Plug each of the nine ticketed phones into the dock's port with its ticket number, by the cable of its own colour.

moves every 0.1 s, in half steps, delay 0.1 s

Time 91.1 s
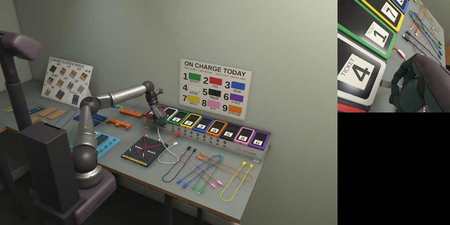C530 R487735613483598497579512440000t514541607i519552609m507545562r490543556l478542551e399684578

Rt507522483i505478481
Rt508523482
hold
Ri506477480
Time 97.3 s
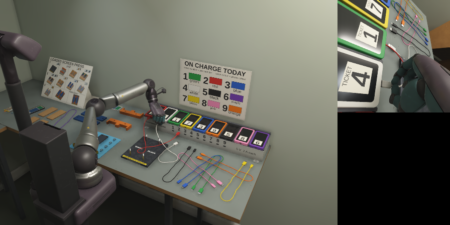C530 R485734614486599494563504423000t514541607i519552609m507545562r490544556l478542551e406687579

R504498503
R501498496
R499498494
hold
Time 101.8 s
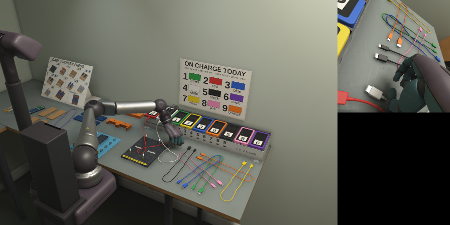C530 R512747579499600500570501429006t517532607i518562608m506544574r490540566l478539560e404691580

R488524510
R478512520
R473506524
R481508517
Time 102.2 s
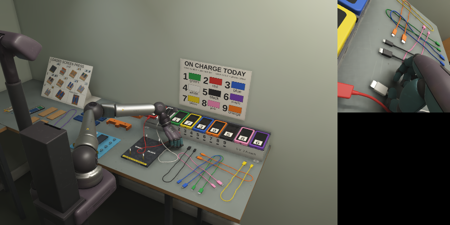C530 R509750581500600500571500429006t517532607i518562608m506544574r490540566l478539560e401693580

R488512508
R495510503
hold
Rt500501499
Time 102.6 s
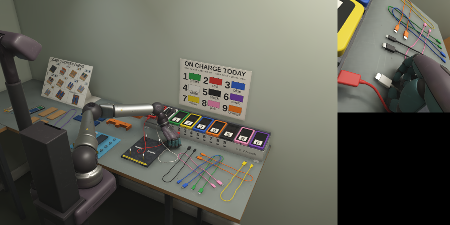C530 R508752583500600500571500429006t517532607i518562608m506544574r490540566l478539560e400694580

Rt500504499i500495500
Rt500504500i501495500
Ri501495500
Rt500502500i501495500
Ri500495500
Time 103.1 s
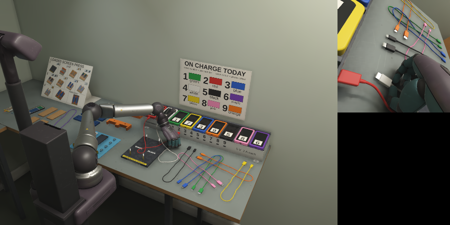C530 R507752583500600500571500429000t517536606i519557608m506544574r490540566l478539560e400694580

Rt500502500i500495500
Rt500502500i500495499
Rt501503498i501496498m500500499
Rt501504498i501496498m500500498r500500498l501500499
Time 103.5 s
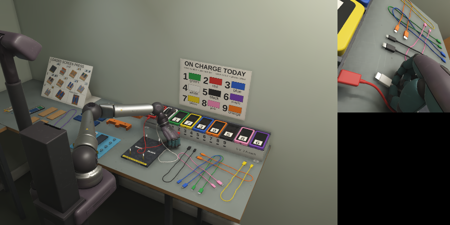C530 R507752583500600500571500429000t517537607i519552608m506544574r490540566l478539560e400694580

Ri501496498m500500498l501501498
Rm500500498r500500498
hold
Rr500500499l500500499
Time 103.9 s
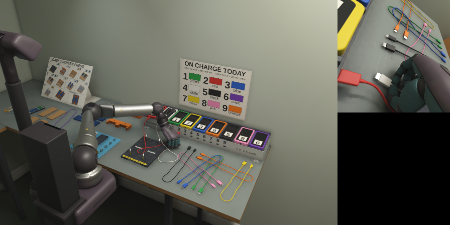C530 R507752583500600500571500429000t518538606i519552608m506544571r490540563l479540557e400694580

Rm500500499
hold
R510500490
R525496474
R533488465
R528472470r500500499e518492501
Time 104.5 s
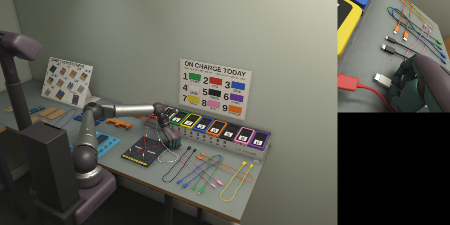C530 R510751580500600500571500429000t518538606i519552608m506544571r490540563l479540557e402693580

R519450483t500504498i500496498m500500499l500500499e514482499
R515428495500496500500e511468496
R526428501500486500500m500500499r500501499e519462495
R542448506500472502500
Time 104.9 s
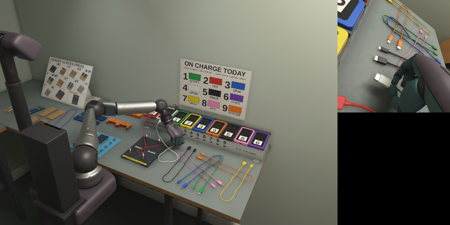C530 R514742579500600500573500431000t517538606i519552608m506544570r490541562l478540556e405688580

R551478509500464502500
R555504512500464502500
R549524509500472502500
R541540508500482502500
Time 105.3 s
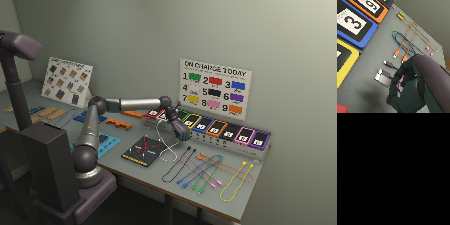C530 R521740580498600499584501445000t517538606i519552608m506544570r490541562l478540556e409685579

R528540505
R516526503
hold
hold
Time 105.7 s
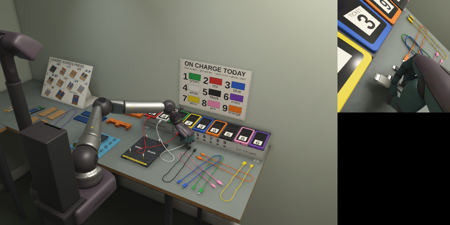C530 R526746582497600499587502450000t517538606i519552608m506544570r490541562l478540556e415686579

hold
R505498507503502496500
R509498516503502494500
R512496523503504492500
R512496523
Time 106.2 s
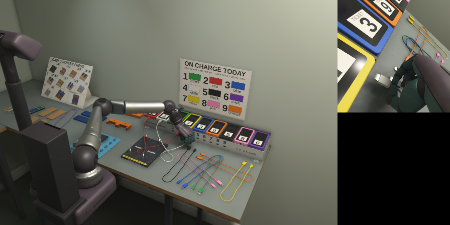C530 R527745584500600500586500449000t517538606i519552608m506544570r490541562l478540556e415687579

R511496518503502496500
R510498514
R508498512
R506500511
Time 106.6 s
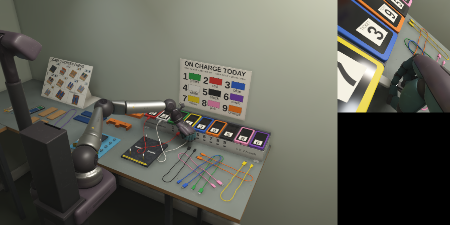C530 R529745587502600501586499448000t517538606i519552608m506544570r490541562l478540556e416688579

hold
Rt501505498i501495497
hold
Rt502506497i502494496
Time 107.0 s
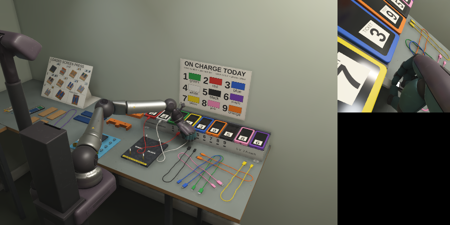C530 R529745588502600501585499448000t516538606i519552608m506544570r490541562l478540556e417688579

Rt502507497i502493496
Rt502507496
Rt501508496i499492495m500500499
R499498506t501509495i498491494r500500499
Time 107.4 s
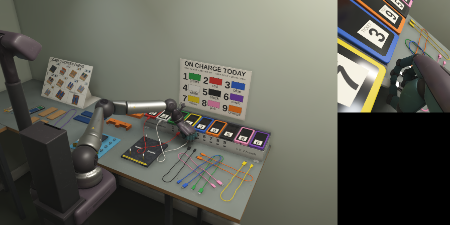C530 R530745587502600501585499448000t518538607i523552609m506544569r490541562l478540556e417688579

hold
R499498508t501510494i499490493l500501499
R502498513
R503498517t502511494i501489493m500500499r500500499e506512501
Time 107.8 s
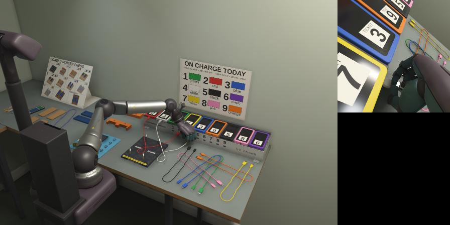C530 R530745588502600501585499448000t516538606i519552608m506544569r490541561l478540555e417689579

R507498519
R507498519t504512493i503488491m500500499l501500499
hold
R503498507t504513492i503486490m500500499r500501499
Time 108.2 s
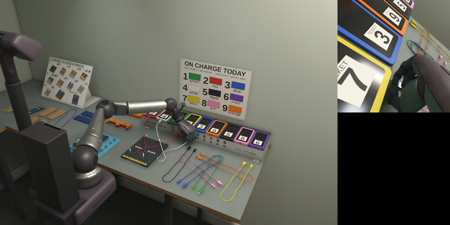C530 R530745589501600501585499448000t515539606i519552609m506544568r490541560l479540555e418690580

R502498500
R501498496t504515491i503485489l500500499
hold
hold
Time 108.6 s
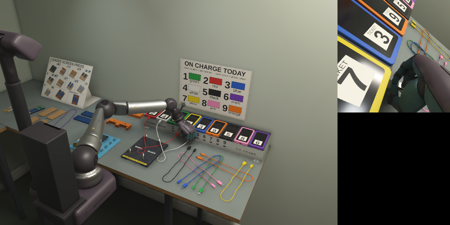C530 R530745589502600501585499448000t516539606i519552609m506544567r490542559l479540554e418690580

Rt504516490i503484488m500500499r500500499
hold
Rt504517489i504483487m500500498l500501499
hold
Rt503512492i502489491m500500501r500500501l500500501
Rt502502497i500500496m500500505r500498503l500500503
Rt502495500i499509499r500497504l500499504
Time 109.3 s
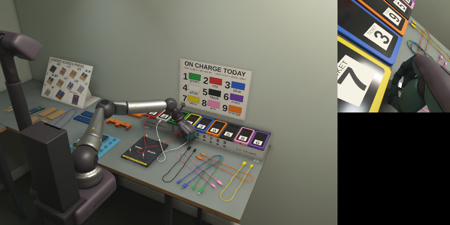C530 R530745589502600501586499448000t516538606i519552608m506544566r490542559l478541553e418689580

Rt502493501i499510500r500497504
Rt501493502i498510501m500500502r500500502
Rt501495501i499504501m500500502r500500502l500500502
Ri500500501m500499503
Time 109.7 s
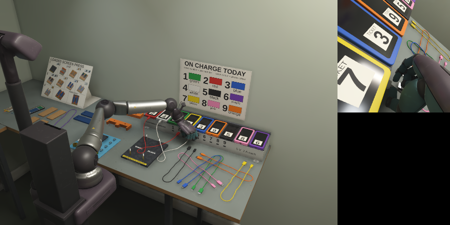C530 R530745589502600501586499448006t517533606i518562608m507544570r490539563l478540557e418689579

Ri500498500m500500502r500500502
Rt500501500m500500502r500501502l501499501
Rt500502500l501499501
hold
R498496498
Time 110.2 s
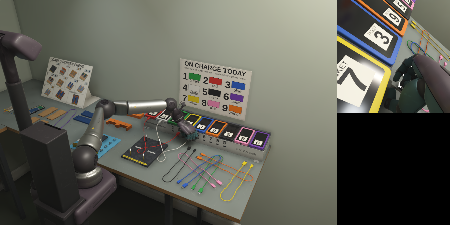C530 R530745589502600501586499448006t518531607i518562608m507543574r490540566l479539559e418689579

R497482493500496502500
R494462487497492504500
R484442467
R473430446
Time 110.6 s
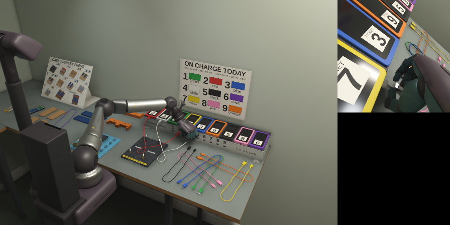C530 R530741588500600500587500451006t518532607i518562608m507543574r490540566l479539559e418687579

R464420430500498500500e455444488
R461418426e454446486
R465428435e460452485
R473444446e470462486
